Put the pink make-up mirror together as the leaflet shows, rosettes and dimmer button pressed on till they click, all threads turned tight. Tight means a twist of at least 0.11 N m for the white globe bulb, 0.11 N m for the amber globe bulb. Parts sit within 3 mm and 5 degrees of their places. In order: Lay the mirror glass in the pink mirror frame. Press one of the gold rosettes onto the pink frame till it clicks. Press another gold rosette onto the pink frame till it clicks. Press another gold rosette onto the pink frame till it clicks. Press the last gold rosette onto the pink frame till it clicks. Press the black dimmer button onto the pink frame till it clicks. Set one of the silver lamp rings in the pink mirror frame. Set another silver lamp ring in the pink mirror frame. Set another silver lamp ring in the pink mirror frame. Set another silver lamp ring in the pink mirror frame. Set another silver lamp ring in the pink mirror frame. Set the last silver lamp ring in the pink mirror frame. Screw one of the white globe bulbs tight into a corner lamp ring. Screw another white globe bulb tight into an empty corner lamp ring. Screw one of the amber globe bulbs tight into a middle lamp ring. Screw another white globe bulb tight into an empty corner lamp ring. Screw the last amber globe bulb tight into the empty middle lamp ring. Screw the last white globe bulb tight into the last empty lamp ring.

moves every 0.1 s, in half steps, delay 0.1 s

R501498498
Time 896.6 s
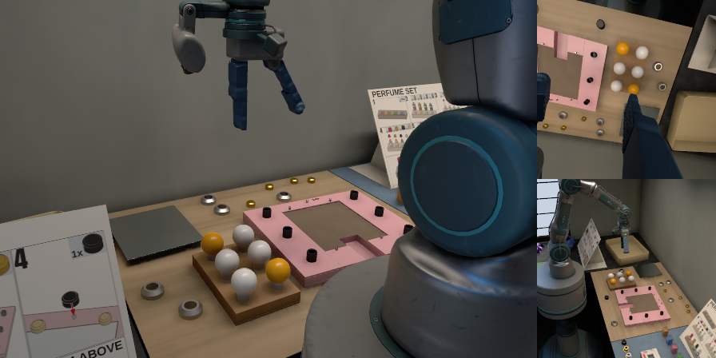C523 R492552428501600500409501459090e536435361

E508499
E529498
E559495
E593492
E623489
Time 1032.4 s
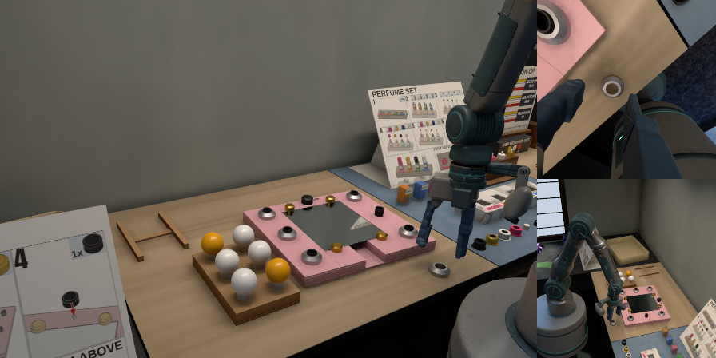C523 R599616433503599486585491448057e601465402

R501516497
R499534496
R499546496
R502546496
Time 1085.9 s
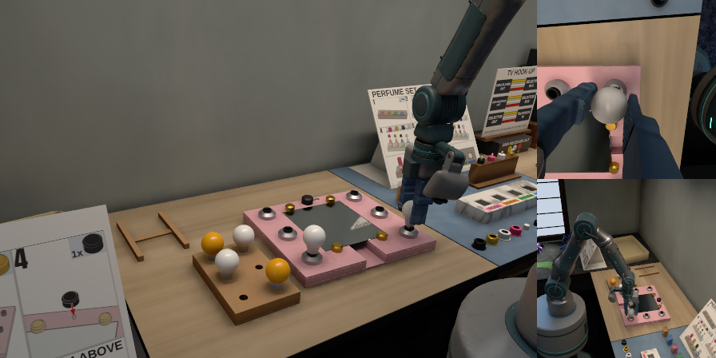C523 R584611457501600500494500400041e595467405

R479498508500626502500
R481498512501626502500
R484498516501626502500
R488498519502626504500
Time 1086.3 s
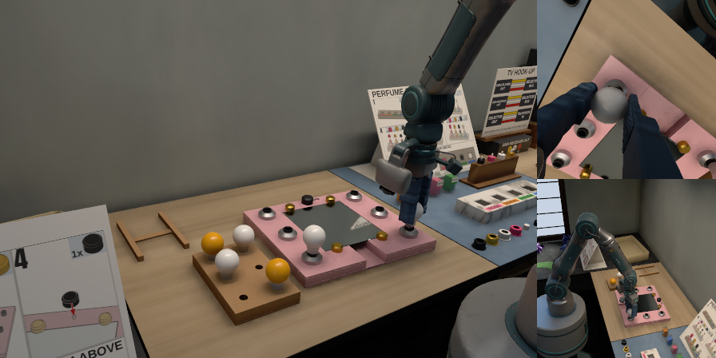C523 R580611459501600499418501442041e593468407

R493498521501626503500
R498498522502626501500
R505498522502626500500
R510496521502626502500
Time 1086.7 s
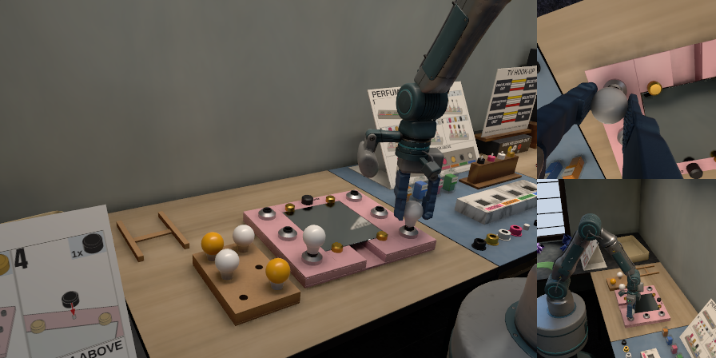C523 R580611464500600499408501538041e593470410

R514496518502626499500
R518496514502626499500
R522496509501626499500
R523496504501626498500
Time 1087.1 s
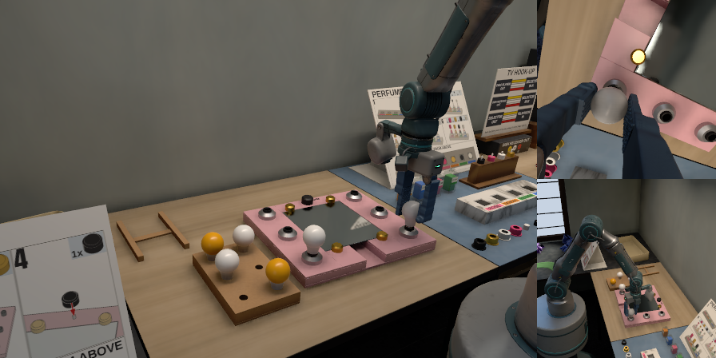C523 R582611467499600499462501592041e595470411

R525496499501626498500
R524496493500626498500
R522496488500626498500
R520498485499618498500
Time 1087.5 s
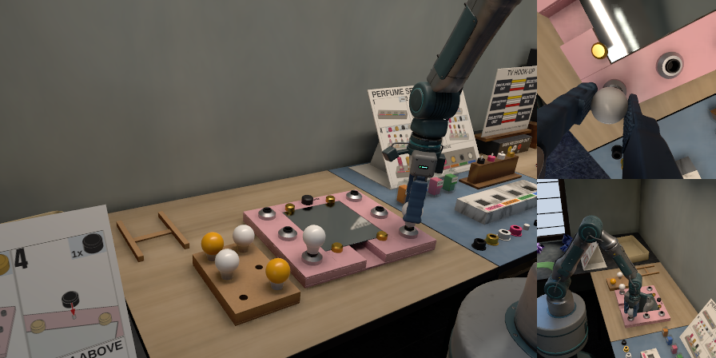C523 R587611467499600500548500588041e597470411

R512496489499576498500
R505496494
hold
hold
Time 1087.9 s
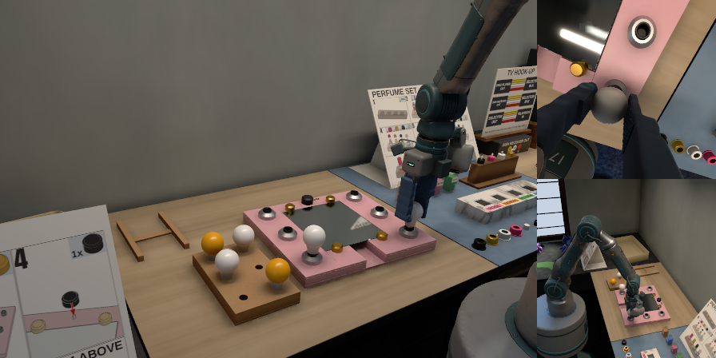C523 R589611466500600500582500557041e598469410

R501496498498498499513
hold
hold
hold
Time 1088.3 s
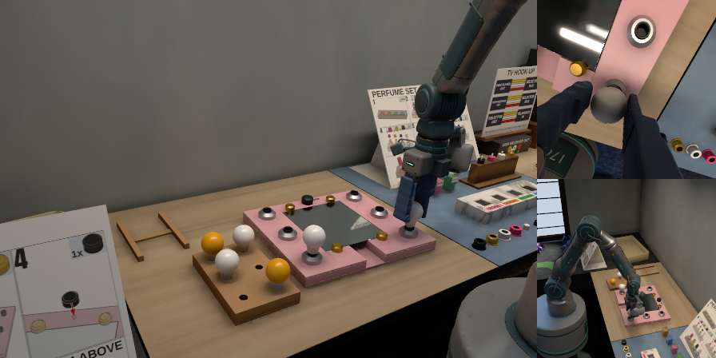C523 R589611466500600500582500558054e598469410

R500498497500500500500
hold
R496498502500474500500
R492498511500426500500
R485498516500388500500
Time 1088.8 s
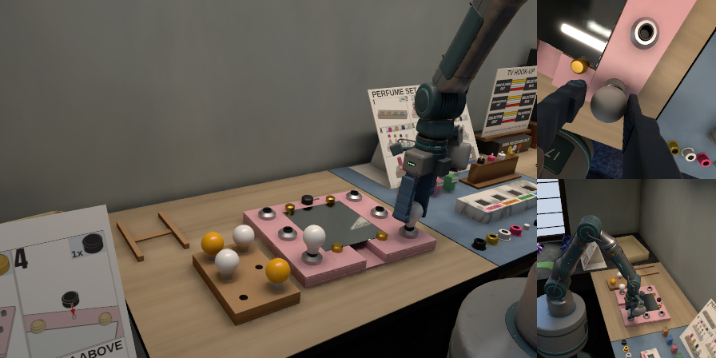C523 R588611467500600500567500574054e597470411

R478498512500374500500
R475498505503372501500
R473498500502374501500
R473498492500374502500
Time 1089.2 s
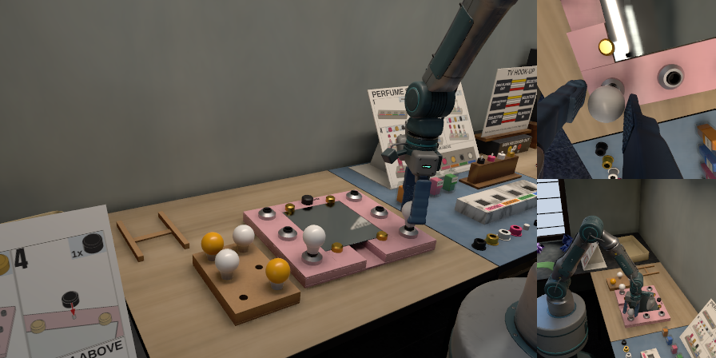C523 R584611469500600500484500599054e595471412

R474498488500374500500
R480498481502374501500
R483498476502374501500
R489496473500374500500
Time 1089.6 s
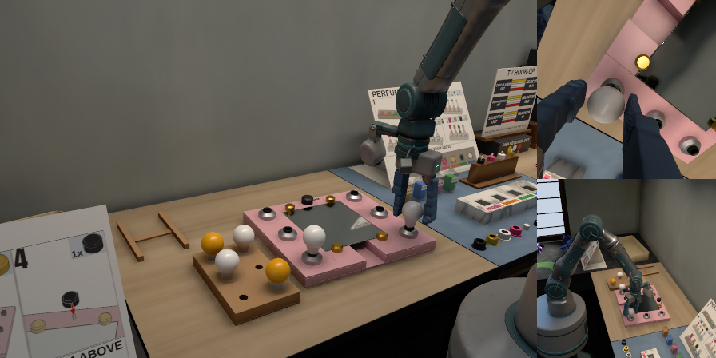C523 R579611466500600500413500549054e593470410

R493498472500374500500
R500498473500374500500
R506498472500374500500
R510496473500374500500
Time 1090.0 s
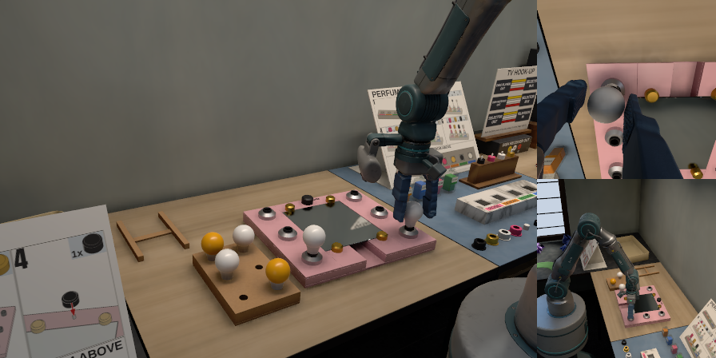C523 R579611459500600501412500452054e593468407

R516498476498374499500
R523498482498374499500
R525498486500374500500
R527498491500374500500
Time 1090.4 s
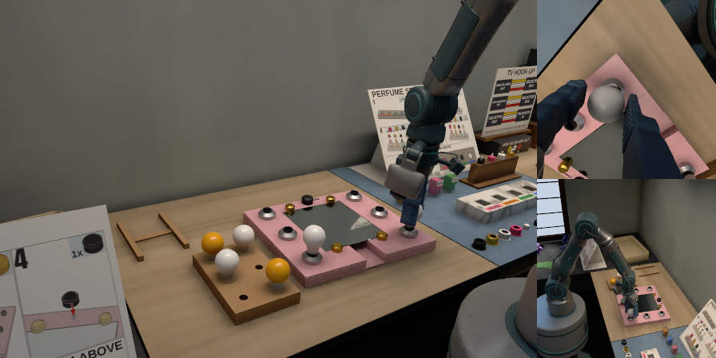C523 R582611456500600500471500404054e595467405

R529498498500374500500
R526498504500374500500
R525498510500374500500
R519498512501390498500
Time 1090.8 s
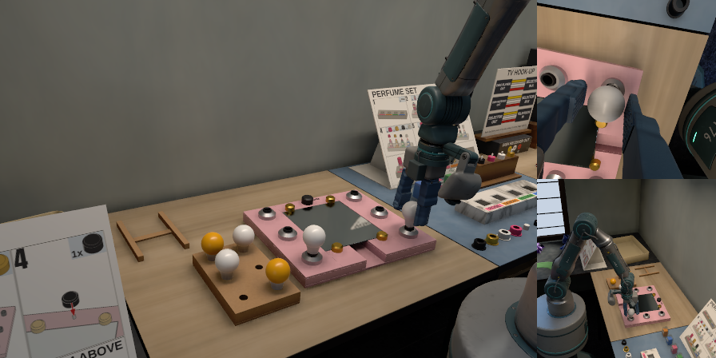C523 R588611458499600499565500424054e598467406

R508498513501418498500
R501498510501452499480
R501498504502480499500
hold
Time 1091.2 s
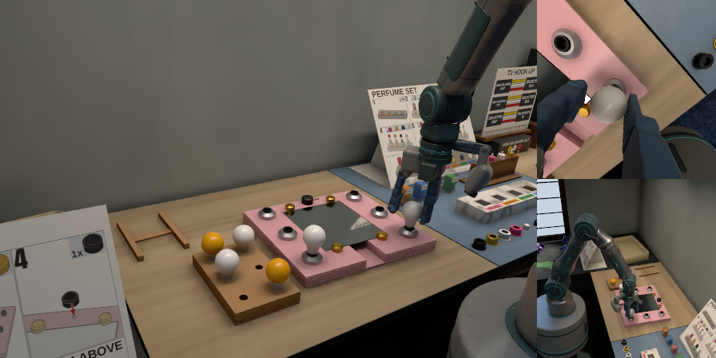C523 R589611459500600500585500447042e598467407

R499498498500500500500
R501498497
hold
R496498493500528500490
R492498486500574500500
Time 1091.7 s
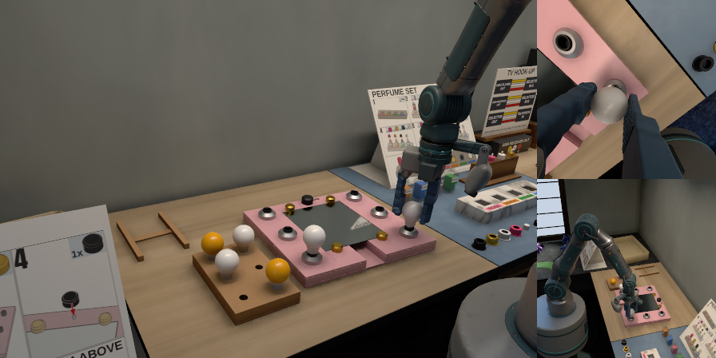C523 R589611459500600500584500446041e598467407

R484498484500610500500
R480498486499624501500
R478498490499626502500
R476498496499626502500
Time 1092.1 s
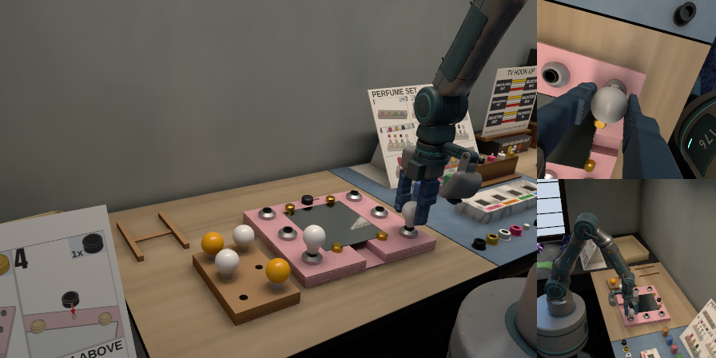C523 R586611457501600500523500403041e596467405

R476498501500626502500
R477498506500626504500
R480498511501626504500
R483498515501626502500
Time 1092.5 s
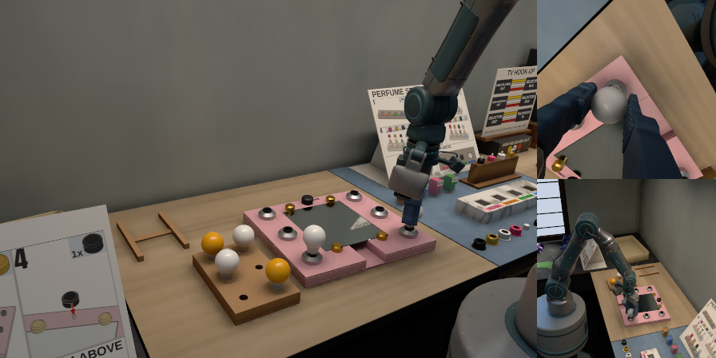C523 R581612458501600500439500421041e594468407

R487498518501626501500
R491498521501626503500
R497498520501626503500
R503498521502628500500
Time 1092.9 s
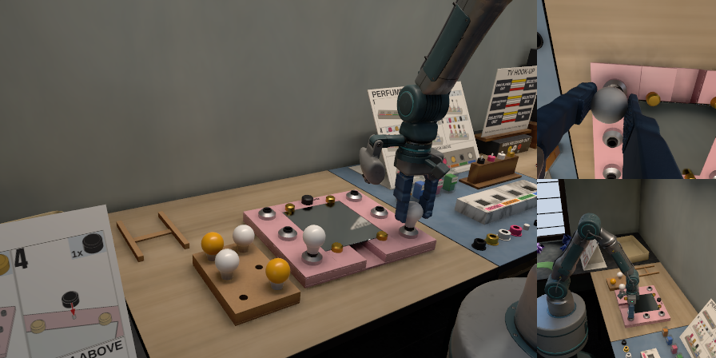C523 R579612462500600499400500499041e593469409

R508498519502628500500
R512498517502626499500
R516498514502626499500
R521498510501626499500
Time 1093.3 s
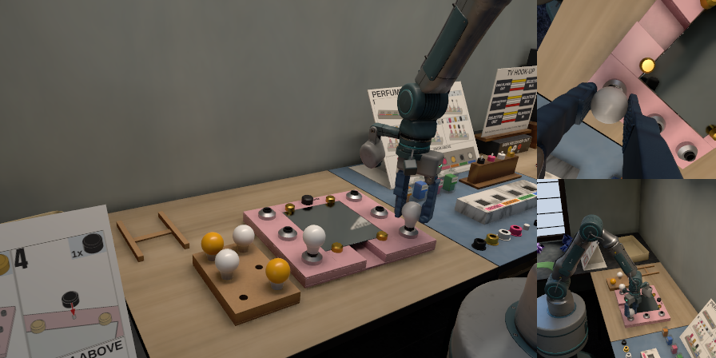C523 R582612467500600499445500584041e594470411

R523498505501628498500
R523498500501626498500
R523498495500626498500
R521498490500626498500
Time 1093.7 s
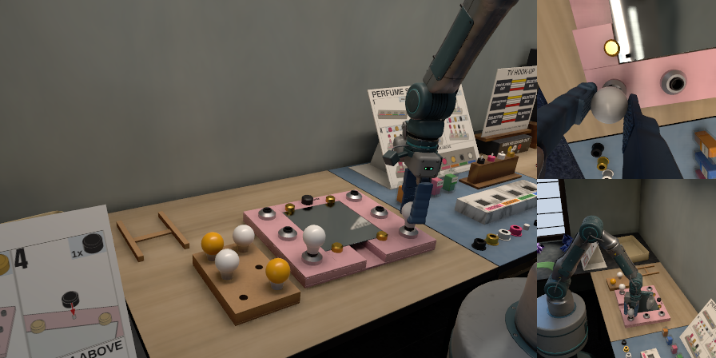C523 R586612467499600500531500595041e597470412

R515498489499600498500
R508496493499552498500
hold
hold
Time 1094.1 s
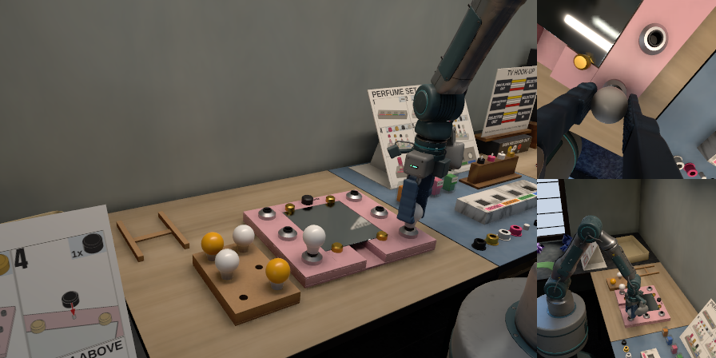C523 R588612466500600500570500571041e597470411

R500496497500500500500
R501496499500500500512
hold
hold
hold
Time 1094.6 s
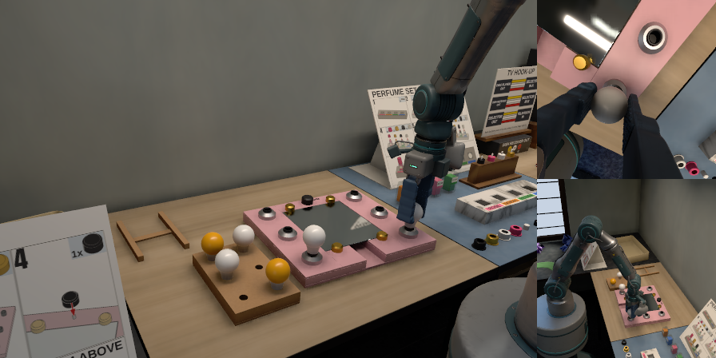C523 R588612466500600500570500571049e597470411

hold
hold
R496498501500474500500
R489498511500426500500
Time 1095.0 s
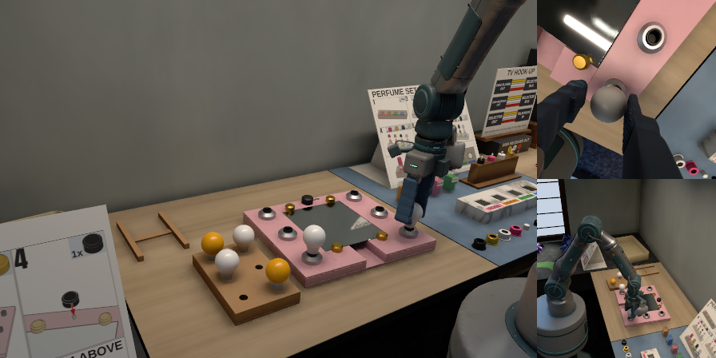C523 R588612467500600500561500580053e597470411

R481498514500388500500
R476498507500376500500
R474498498503374501500
R473498493502374502500
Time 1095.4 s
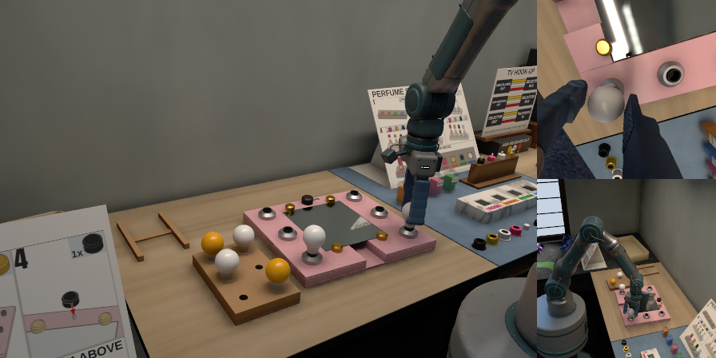C523 R584612469500600500489500599053e595471412

R473498487500374500500
R476498483500374500500
R481498478500374500500
R489498475501374501500
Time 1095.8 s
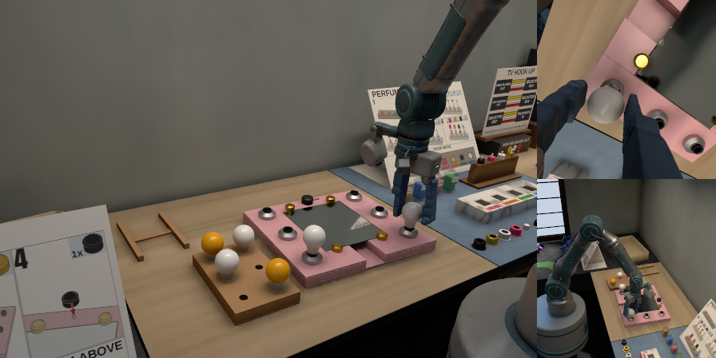C523 R579612466501600500415500553053e593470411

R494498471500374500500
R498498471500374500500
R505498471500374500500
R511498473498374500500
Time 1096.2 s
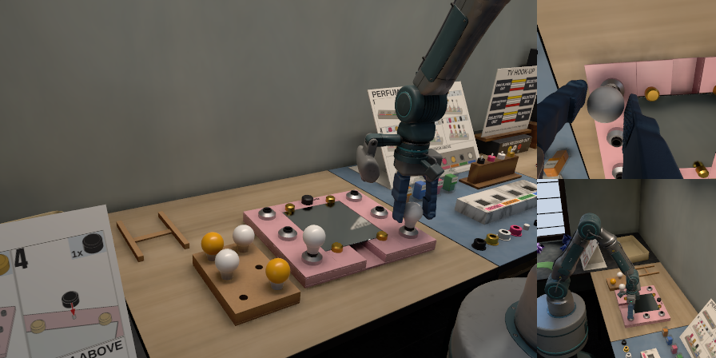C523 R578612460500600501406500467053e593469408

R517496476498374499500
R521498482500374500500
R524498484500374500500
R527498490500374500500
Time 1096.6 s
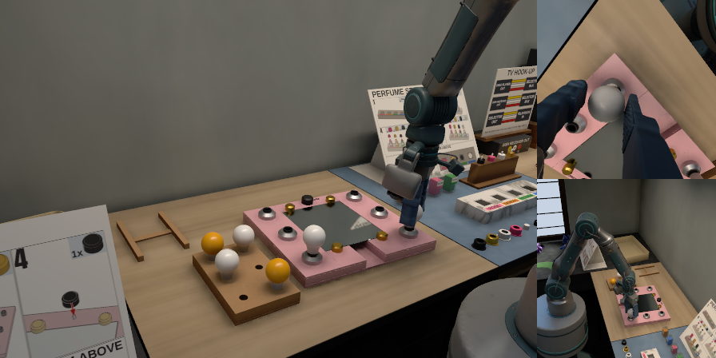C523 R582612456500600500467500406053e595467406

R527498497500374500500
R529498503500374500500
R525498507500374498500
R523498512501374498500
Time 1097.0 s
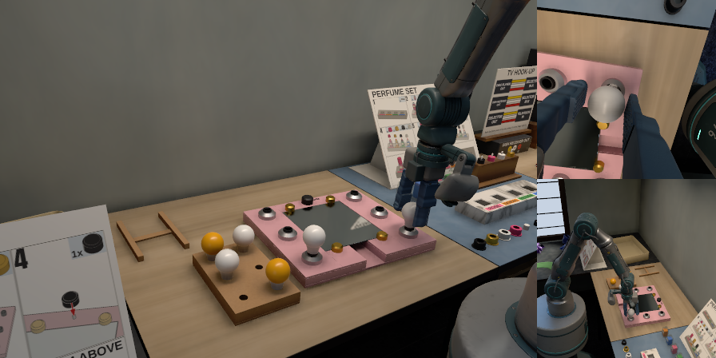C523 R588612457500600500553500415053e597467406

R514498516501390498500
R507498516500418500500
R500498510500450500480
R499498503
